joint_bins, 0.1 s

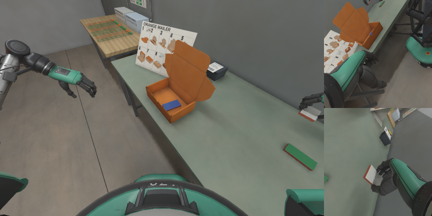R joints 96 108 -100 86 119 -49 -73, 377 -635 968, 18 -25 -95, 84 54 2, 43, tips 15 18 124, 21 77 125, 4 74 125, -13 69 121, -27 72 109. L joints 40 52 -13 79 92 -103 -75, 470 371 973, -1 -1 -100, -9 100 -1, 70, tips 14 -4 125, 21 -90 126, 4 -89 126, -13 -90 122, -27 -90 109. Torso joints 291. Base. Head 0 48. Camera 112 0 1338, 61 0 -79, 0 -100 0

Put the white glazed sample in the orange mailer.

124 131 138 146 116 129 149 75 128 128 128 128 128 128 128 128 128 128 128 128 128 128 128 128 128 128 128 128 128 128 187 128 128 128 128 128 128 128 128 128 128 128 128 128 128 128 128 128 128 128 128 128
